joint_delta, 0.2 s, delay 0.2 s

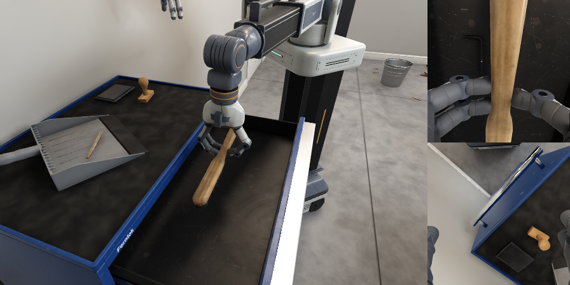R joints -21 115 156 0 -115 -69, 538 18 351, 0 0 -100, 0 100 0, 126, tips 0 -75 146, 12 74 147, -12 74 147. L joints 34 91 226 0 -90 -80, 589 537 118, 2 0 -100, -70 71 -1, 13, tips 0 18 129, 12 -13 130, -12 -12 131. Torso joints 693. Camera 814 1003 534, -32 -74 -59, -91 41 -2

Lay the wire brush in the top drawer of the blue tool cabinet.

L535434496498567465487t500488493i500509495m500512493
